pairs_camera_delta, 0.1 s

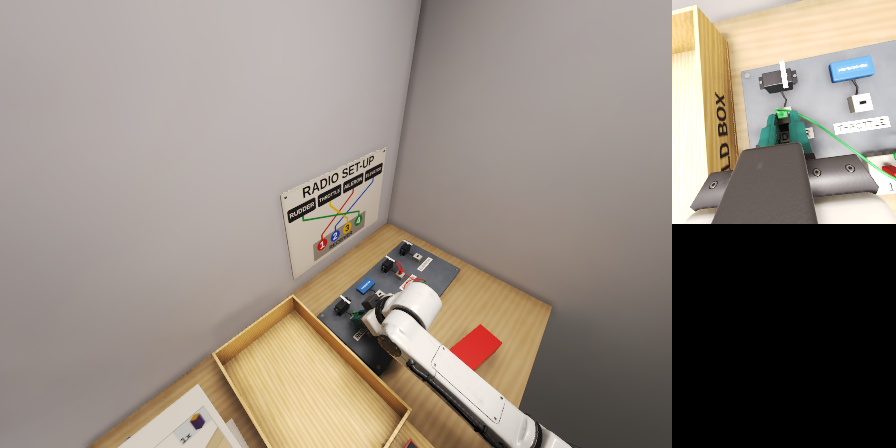R 65 252 671, -41 41 82, 70 -44 57, 18. Base. Head -45 38. Camera 654, 0 -79 -61

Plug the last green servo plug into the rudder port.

position x=+0 y=+0 z=+0 grip=+9 | base forward=+0 left=+0 turn_left=+0.0 | head pan=+0.1 tilt=+0.1
